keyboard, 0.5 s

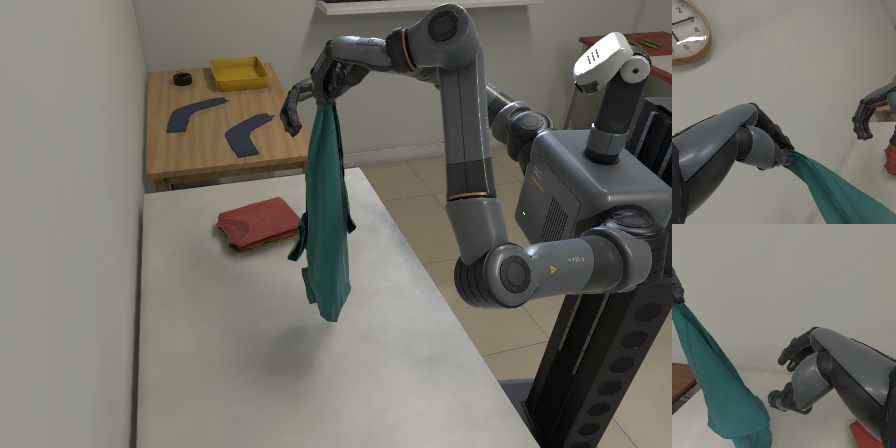R -45 464 1003, 8 64 -76, -96 -16 -24, 41, tips 17 18 124, 26 75 125, 6 76 125, -15 76 121. L -8 327 834, -48 86 14, 83 50 -25, 0, tips 15 -40 125, 24 -53 126, 6 -52 126, -13 -48 121. Base. Camera 1671, 1 58 81, 100 -2 0

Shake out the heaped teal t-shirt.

R> d1 x1
